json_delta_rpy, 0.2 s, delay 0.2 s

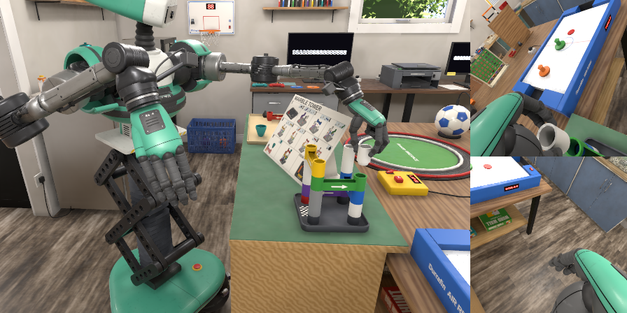R 560 -350 1074, -8 34 -94, 85 -47 -24, 96, tips 15 -12 123, 21 106 124, 4 106 125, -13 107 122, -28 104 102. L 743 160 1008, 1 -1 -100, -100 2 -1, 27, tips 15 -25 124, 24 -67 126, 5 -67 125, -10 -43 55, -22 -42 51. Base. Camera 976 -719 1338, -57 73 -38, 79 61 0

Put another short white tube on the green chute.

{"left": {"position": {"x": -0.3, "y": 0.6, "z": -13.6}, "rotation": {"roll": -0.4, "pitch": 0.1, "yaw": 0.0}, "grip": 0.13}}
